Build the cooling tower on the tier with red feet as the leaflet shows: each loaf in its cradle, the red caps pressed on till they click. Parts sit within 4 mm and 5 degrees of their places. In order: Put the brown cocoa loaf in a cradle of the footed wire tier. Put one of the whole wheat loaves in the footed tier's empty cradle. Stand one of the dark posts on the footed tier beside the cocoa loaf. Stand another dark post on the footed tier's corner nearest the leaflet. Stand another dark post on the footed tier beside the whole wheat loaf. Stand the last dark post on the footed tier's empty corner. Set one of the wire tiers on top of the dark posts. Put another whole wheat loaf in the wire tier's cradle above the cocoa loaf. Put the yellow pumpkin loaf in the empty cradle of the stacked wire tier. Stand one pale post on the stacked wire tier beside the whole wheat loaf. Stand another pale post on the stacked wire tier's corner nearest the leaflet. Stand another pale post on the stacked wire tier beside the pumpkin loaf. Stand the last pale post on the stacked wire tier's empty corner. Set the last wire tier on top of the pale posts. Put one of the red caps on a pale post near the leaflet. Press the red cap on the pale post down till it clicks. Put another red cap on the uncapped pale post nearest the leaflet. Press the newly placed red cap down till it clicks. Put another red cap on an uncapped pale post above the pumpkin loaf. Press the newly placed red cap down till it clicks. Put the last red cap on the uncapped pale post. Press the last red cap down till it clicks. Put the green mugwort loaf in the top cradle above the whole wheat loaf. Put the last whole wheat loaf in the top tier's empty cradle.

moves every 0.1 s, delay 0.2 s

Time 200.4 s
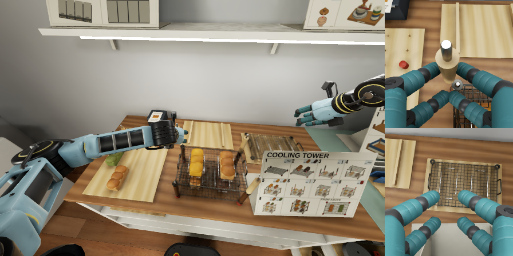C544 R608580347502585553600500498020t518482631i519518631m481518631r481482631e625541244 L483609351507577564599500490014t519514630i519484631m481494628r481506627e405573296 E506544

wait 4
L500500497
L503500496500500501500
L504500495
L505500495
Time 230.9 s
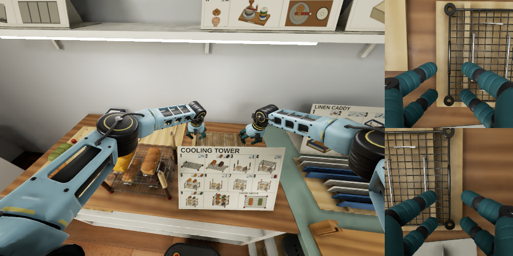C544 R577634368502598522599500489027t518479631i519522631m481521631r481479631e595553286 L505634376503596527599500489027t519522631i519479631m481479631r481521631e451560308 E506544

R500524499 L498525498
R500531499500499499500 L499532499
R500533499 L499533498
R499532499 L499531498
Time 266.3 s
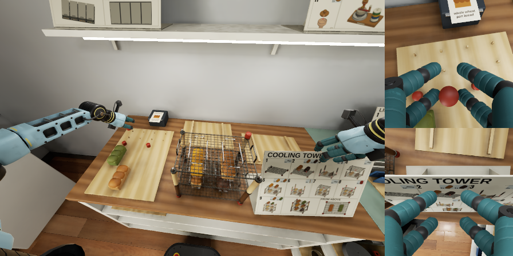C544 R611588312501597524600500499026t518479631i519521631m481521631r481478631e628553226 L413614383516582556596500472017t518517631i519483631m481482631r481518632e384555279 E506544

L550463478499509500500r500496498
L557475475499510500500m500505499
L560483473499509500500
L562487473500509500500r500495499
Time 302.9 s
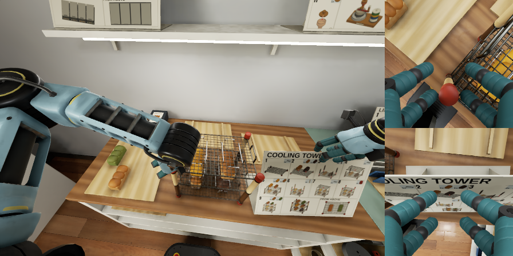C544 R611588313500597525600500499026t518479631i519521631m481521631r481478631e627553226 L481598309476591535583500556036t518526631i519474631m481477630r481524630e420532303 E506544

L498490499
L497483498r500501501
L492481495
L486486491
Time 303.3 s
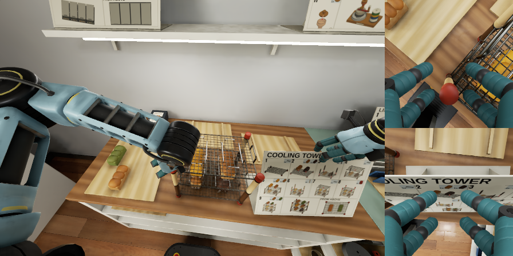C544 R611588313500597524600500499026t518479631i519521631m481521631r481478631e627553226 L481595309477591535583500556036t518526631i519474631m481475631r481526631e419531303 E506544

L484493490
L485499491
L490504494
L495507497
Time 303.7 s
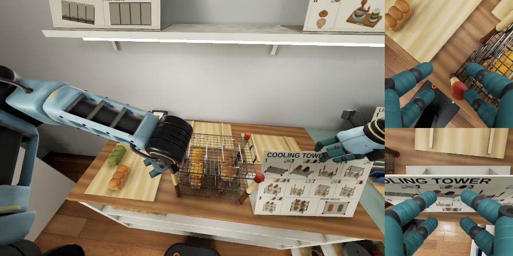C544 R611588313500597525600500499026t518479631i519521631m481521631r481478631e627553227 L476592307477591535583500556036t518527631i519474631m481474631r481527631e414530300 E506544

L498509498
L498512500r500499500
L497511500
hold
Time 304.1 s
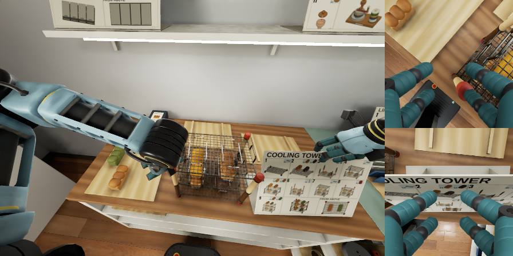C544 R611588313500597525600500499026t518479631i519521631m481521631r481478631e627553227 L475593306478591536583498556036t518527631i519474631m481474631r481526630e413531301 E506544

Lr500500502
Lr500500503
hold
L496507500t500506500i500493500m500493500r500508504
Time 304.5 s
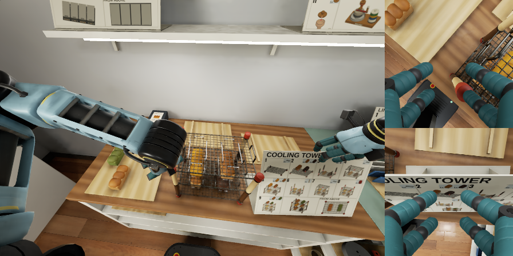C544 R611588313500597525600500499026t518479631i519521631m481521631r481478631e627553227 L475593307479591536583497556036t518527631i519474631m481474631r481525629e412531301 E506544

L495496500t500514500i500486500m500485500r500518503
L492486502499501503500i500487500r500521503
L481488510499504502500r500520501
L469496518498507501500r500506500
L458512523498510501500r500497499
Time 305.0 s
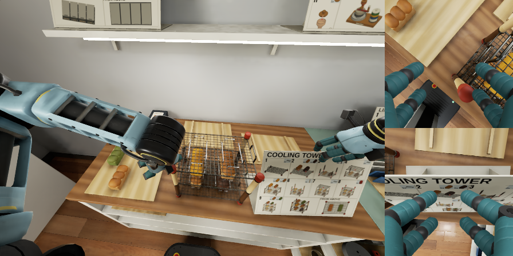C544 R611588313500597524600500499026t518479631i519521631m481521631r481478631e627553226 L473590307478591535584499555062t518540631i519462631m481461631r481544632e410530298 E506544

L452524525498511500500
L450531527498511500500r500496499e452527463
L451533527498511500500
L452533528499511500500
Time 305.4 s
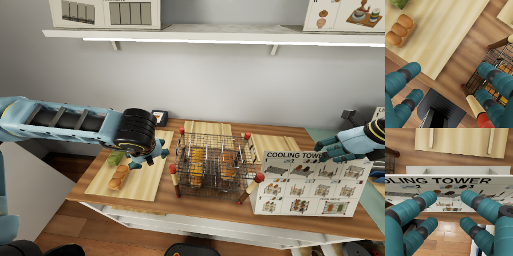C544 R611588313500597525600500499026t518479631i519521631m481521631r481478631e627553227 L459596317483592534590501544064t518540631i519460631m481460631r481542631e392539288 E506544

L452532527499511500500
L451533527499511500500
L450533527498511500500
L450533528498511500500
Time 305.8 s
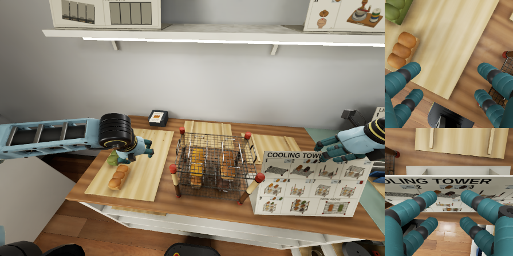C544 R611588313500597525600500499026t518479631i519521631m481521631r481478631e627553226 L442608326488593534595501532064t518540631i519460631m481460631r481541631e381547274 E506544

L450533528498511500500
L451533528499511499500
L451533528499511499500
L451533528499511499500
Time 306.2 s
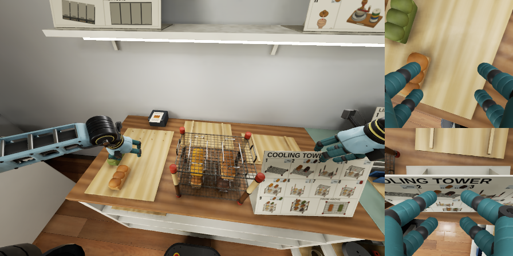C544 R611588313500597525600500499026t518479631i519521631m481521631r481478631e627553227 L426619337493595532598501519064t518540631i519460631m481460631r481541631e377552266 E506544

L451532528499511500500
L451532528499511500500
L452532528499511500500e505502515
L455530527499510500500e508501520
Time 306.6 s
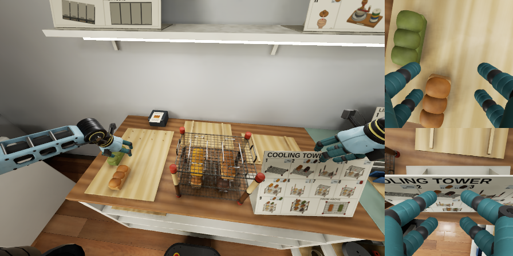C544 R611588313500597525600500499026t518479631i519521631m481521631r481478631e627553227 L409631347498595530600501505064t518540631i519460631m481460631r481541631e377554266 E506544

L458527524499509500500e510502522
L466521520500507500500
L474516515500506500500
L482511510
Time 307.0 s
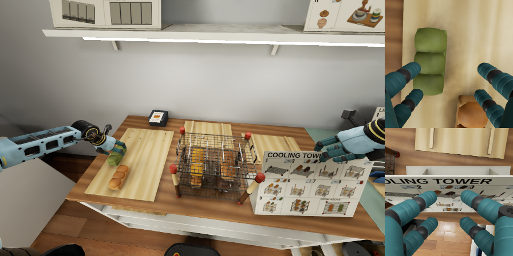C544 R611588313501597525600500499026t518479631i519521631m481521631r481478631e628553226 L395641355502596527600500494064t518540631i519460631m481460631r481541631e380555272 E506544

L489506506
L495503502500501500500
hold
hold
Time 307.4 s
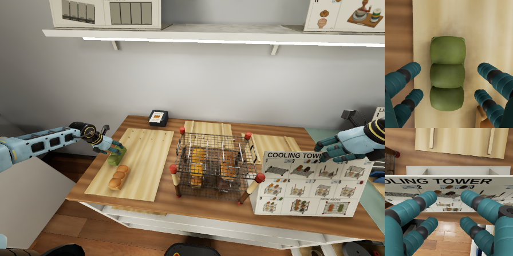C544 R611588313501597525600500499026t518479631i519521631m481521631r481478631e628553226 L390644358503596527600499491064t518540631i519460631m481460631r481541631e382556275 E506544

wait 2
L500502499
L500504499
L500506499
L500507499
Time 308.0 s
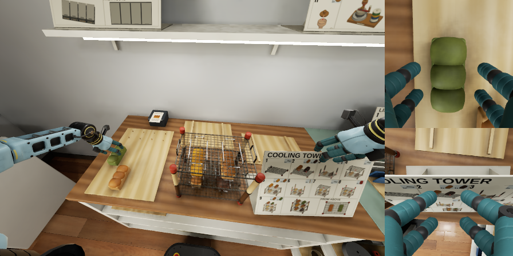C544 R611588313501597524600500499026t518479631i519521631m481521631r481478631e628553226 L390645358503596527600499490064t518540631i519460631m481460631r481541631e382556276 E506544

L500507499
L500506500
L500506500
L500506499501501501500
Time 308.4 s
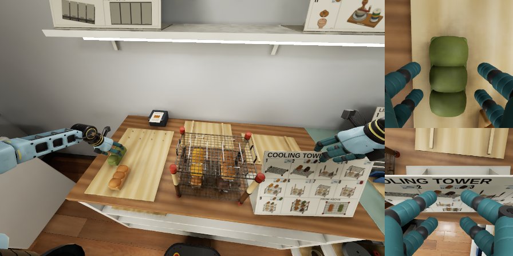C544 R611588313501597524600500499026t518479631i519521631m481521631r481478631e628553226 L390647358503596527600499490064t518540631i519460631m481460631r481541631e383557276 E506544

L500506499
L500506499
L500506499500500500500
L500507499
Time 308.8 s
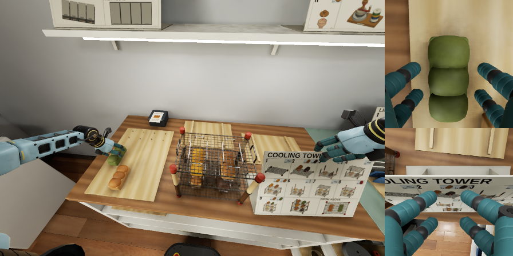C544 R611588313501597524600500499026t518479631i519521631m481521631r481478631e627553226 L390650358503596528599500489064t518540631i519460631m481460631r481541631e383558277 E506544

L500507499
L500507500
L500506500
L500506499
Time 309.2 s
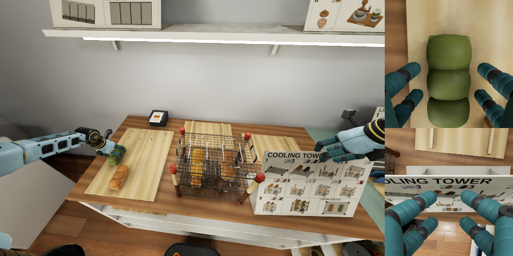C544 R611588313501597524600500499026t518479631i519521631m481521631r481478631e628553226 L390652359503596527599500490064t518540631i519460631m481460631r481541631e384559278 E506544

L499506499
hold
hold
hold
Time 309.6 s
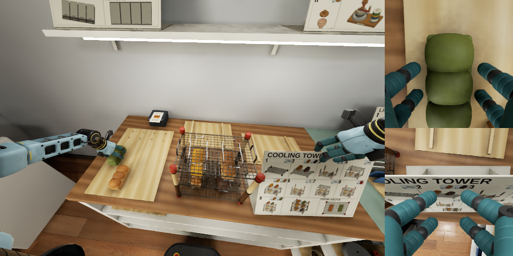C544 R611588313501597524600500499026t518479631i519521631m481521631r481478631e627553226 L390655359503596527599500490064t518540631i519460631m481460631r481541631e385560279 E506544

Lt500495500i500505500m500505500r500495500
hold
Lt500495500i500505500m500505500r500495500
Lt500495500i500505500m500505500r500495500
Lt500495500i500505500m500505500r500495500
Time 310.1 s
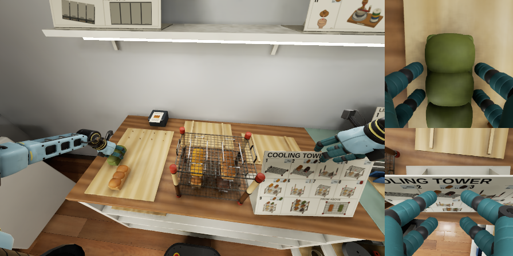C544 R611588313501597524600500499026t518479631i519521631m481521631r481478631e627553226 L390655359503596527599500490055t518536631i519464631m481464631r481536631e385560279 E506544

Lt500499500i500505500m500505500r500495500
Lt500499500i500502500m500501500r500499500
Lt500496499i500506499m500506499r500494499
L500498499
L500487499
L500473499
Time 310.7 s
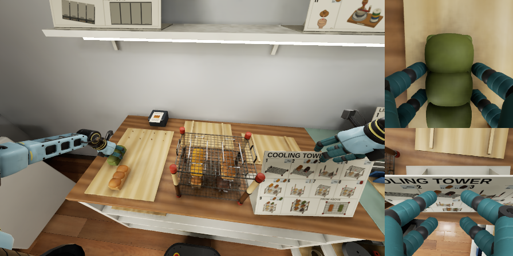C544 R611588313501597524600500499026t518479631i519521631m481521631r481478631e628553226 L390655359503596527599500490049t518532631i519467631m481468631r481533631e385560279 E506544

L500455499m500504500
L501442498r500496500
L500434498
L500432499
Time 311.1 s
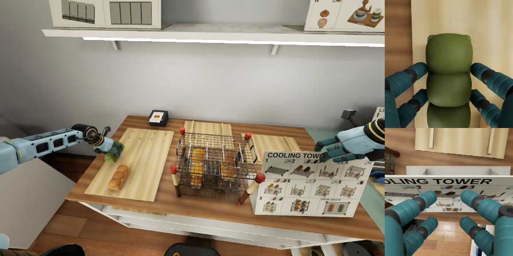C544 R611588312501597524600500499026t518479631i519521631m481521631r481478631e628553226 L390642359503596528599500490047t518532631i519468631m481469631r481532631e381556274 E506544

L501432499
L503432499
L511434497e498487493
L521437494e499488496
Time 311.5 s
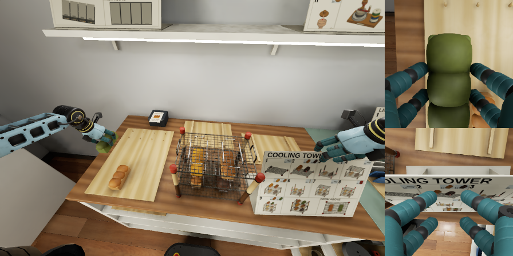C544 R611588313501597524600500499026t518479631i519521631m481521631r481478631e628553226 L390619359503596528599500489046t518531630i519469631m481469631r481531631e378552268 E506544

L535446491e501488500
L547457488e502490503
L557470486
L562479484
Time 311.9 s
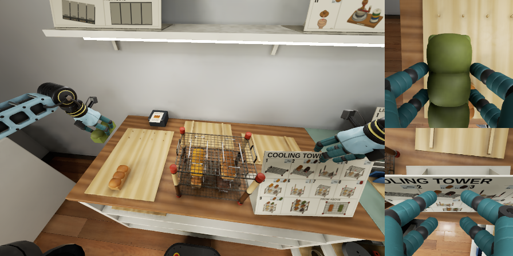C544 R611588313501597524600500499026t518479631i519521631m481521631r481478631e628553227 L400599356503596528599500490046t518531630i519469631m481469631r481531631e378548267 E506544

L565485484
L566488483
L566489483
L566489483e516483524
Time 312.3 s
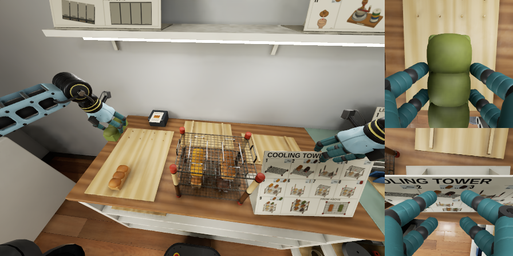C544 R611588313501597524600500499026t518479631i519521631m481521631r481478631e627553226 L422593351502596528599501490046t518531630i519469631m481469631r481531631e380545271 E506544

L566489483500501499500
L566489483
L566489483
L565489483
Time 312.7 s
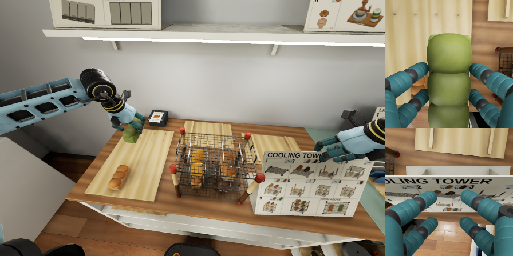C544 R611588313501597524600500499026t518479631i519521631m481521631r481478631e627553226 L445589346502596528599501489046t518531630i519469631m481469631r481531631e386539280 E506544

L565489483e536480531
L565489483e540479530
L565488483e544480528
L565488483e547482526
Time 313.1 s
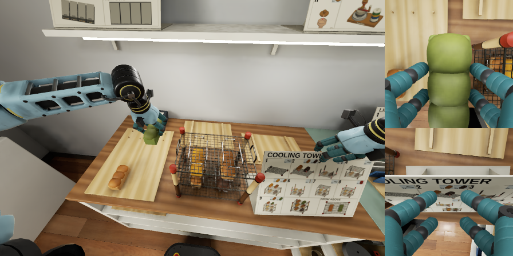C544 R611588313501597524600500499026t518479631i519521631m481521631r481478631e627553226 L467586340502596528599501489045t518531630i519469631m481470631r481531631e398533290 E506544

L565489483r500497499e550484524
L565489483e553486521
L564489483e555487517
L564488483e557489513
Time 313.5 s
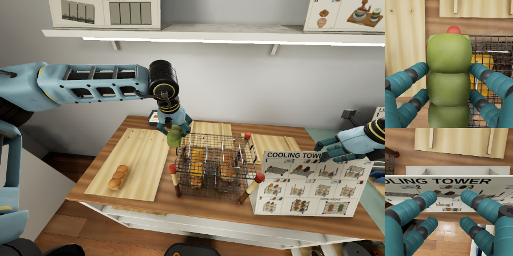C544 R611588312501597524600500499026t518479631i519521631m481521631r481478631e627553226 L490582335502596527599501489045t518531630i519469631m481470631r481531631e415526299 E506544

L564488483m500503499e559491509
L564489483e560493505
L564490483e561496501
L563493484e561499497
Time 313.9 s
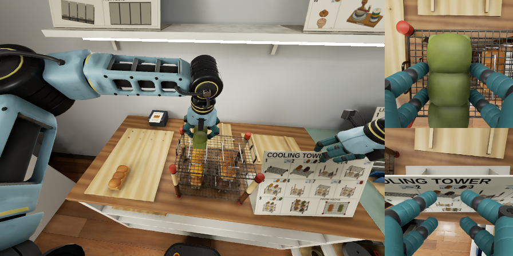C544 R611588312501597524600500499026t518479631i519521631m481521631r481478631e627553226 L513578329502596527599501489045t518531630i519469631m481470631r481531631e435523303 E506544

L556504485e555504495
L546517487
L530525491
L515527496
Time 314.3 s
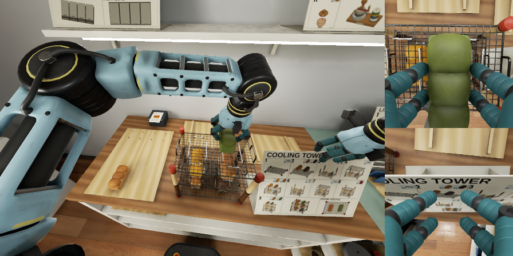C544 R611588312500597524600500499026t518479631i519521631m481521631r481478631e627553226 L533579324502596527599501489045t518531630i519470630m481470630r481531631e455523302 E506544

L505521499i500502500
L500514499
L499507499
hold
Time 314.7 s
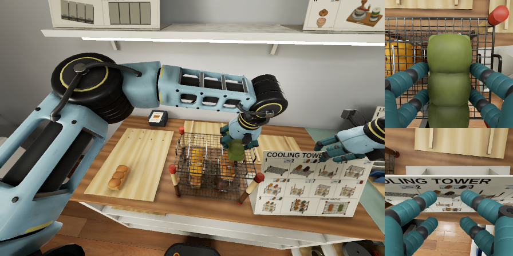C544 R611588312500597524600500499026t518479631i519521631m481521631r481478631e627553226 L537587324502596527599501489045t518531630i519469631m481470630r481531631e459527302 E506544

Li500503500
hold
hold
hold
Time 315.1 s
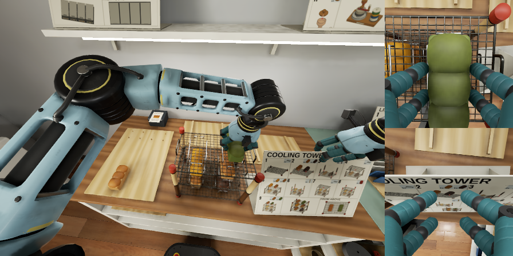C544 R611588313500597524600500499026t518479631i519521631m481521631r481478631e627553226 L537588324503596527599500489045t518531630i519470631m481470630r481531631e459527302 E506544

hold
L498499499
L497499499
hold
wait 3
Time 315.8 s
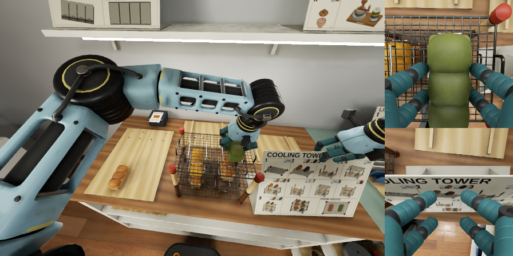C544 R611588312500597524600500499026t518479631i519521631m481521631r481478631e627553226 L537588324503596528599500489045t518531630i519470631m481470630r481531631e459527302 E506544

L499508499
L499515499500499500500
L498519499
L498516499
L498511499
